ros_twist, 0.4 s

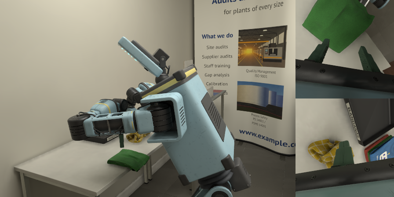R 487 -316 141, 41 -10 -91, 85 -33 42, 0. L 360 2 120, -1 0 -100, -42 91 0, 70. Base. Camera -224 1195 616, 33 -92 -19, -94 -33 -4

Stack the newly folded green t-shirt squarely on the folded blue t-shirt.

right_twist: {linear: {x: 0.000, y: 0.000, z: 0.000}, angular: {x: 0.00, y: 0.00, z: 0.00}}
right_gripper: {position: 0.004}
left_twist: {linear: {x: 0.000, y: 0.000, z: 0.000}, angular: {x: 0.00, y: 0.00, z: 0.00}}
left_gripper: {position: 0.070}
cmd_vel: {linear: {x: -0.264, y: 0.082}, angular: {z: -0.275}}
